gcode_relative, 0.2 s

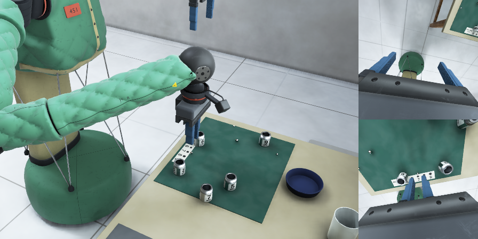R 779 -334 60, 0 0 -100, 0 -100 0, 18. L 641 2 244, 0 0 -100, 0 -100 0, 110. Camera 1094 -1045 663, -36 73 -58, 89 46 2

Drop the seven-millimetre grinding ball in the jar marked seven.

T1 G91 G1 X-0.2 Y1.0 Z0.0
